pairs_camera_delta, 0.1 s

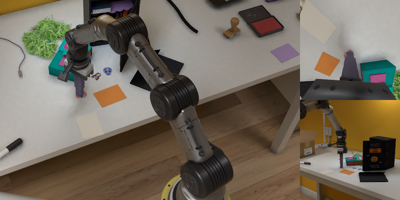R -221 -25 1574, -9 62 78, -84 -46 27, 0. Camera 1238, 8 -62 -78

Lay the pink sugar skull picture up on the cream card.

position x=-5 y=+16 z=-8 rotation rx=-0.9 ry=+3.3 rz=+3.7
